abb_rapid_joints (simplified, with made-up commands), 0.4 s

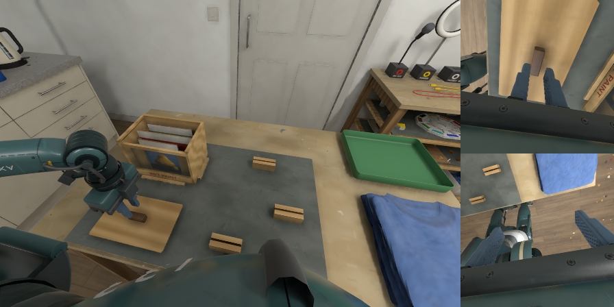R joints 9 140 26 98 -31 108 -153, 284 -304 514, 0 0 -100, 0 -100 0, 110. L joints 111 85 -130 135 -103 75 -40, 290 327 79, 0 0 -100, 100 0 0, 22. Torso joints 452. Base. Head 13 45. Camera 109 18 523, 69 16 -70, 22 -98 0
T_ROB_R: MoveAbsJ [8.9,140.4,26.4,97.6,-31.4,108.3,-153.5], v10, fine, tool0;
T_ROB_R: g_MoveTo 110.0;
T_ROB_L: MoveAbsJ [110.7,85.4,-130.3,134.6,-102.7,75.1,-39.8], v10, fine, tool0;
T_ROB_L: g_MoveTo 22.0;
Set_torso [451.8];
Set_base [0.0,0.0,0.0];
Set_head [12.6,44.7];

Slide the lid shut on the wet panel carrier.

T_ROB_R: MoveAbsJ [9.0,140.5,26.3,97.7,-31.3,108.2,-153.5], v10, fine, tool0;
T_ROB_L: MoveAbsJ [98.3,84.5,-122.2,133.2,-106.1,72.3,-39.1], v150, fine, tool0;
T_ROB_L: g_MoveTo 30.8;
Set_head [12.5,44.7];
